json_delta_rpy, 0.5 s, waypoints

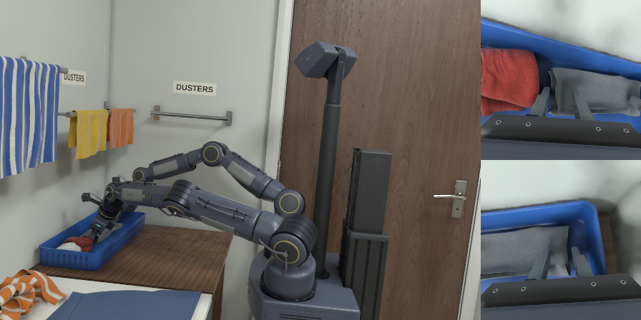R 751 -327 28, 50 3 -87, 0 -100 -4, 38. L 751 -119 27, 50 -27 -82, 0 -95 31, 38. Base. Camera 131 1373 552, 8 -99 -13, -99 -9 8

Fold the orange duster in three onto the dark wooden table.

{"right": {"position": {"x": -36.5, "y": -4.0, "z": 52.4}, "rotation": {"roll": -0.7, "pitch": 0.8, "yaw": 0.5}}, "left": {"position": {"x": -37.1, "y": 8.6, "z": 52.5}, "rotation": {"roll": 1.0, "pitch": 0.8, "yaw": 0.0}}, "base": {"forward": -0.1, "left": -0.1, "turn_left": 0.0}}
